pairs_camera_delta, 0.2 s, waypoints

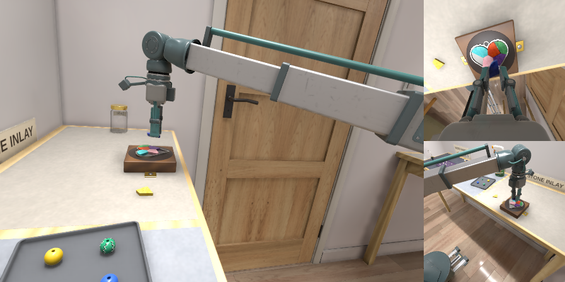R -164 -31 661, -12 95 28, -3 -28 96, 21. Base. Camera 1227, 12 -95 -28

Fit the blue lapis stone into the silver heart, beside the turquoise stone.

position x=-5 y=+22 z=-20 rotation rx=+3.7 ry=-30.5 rz=-8.9 grip=-6 | base forward=+0 left=+0 turn_left=+0.0
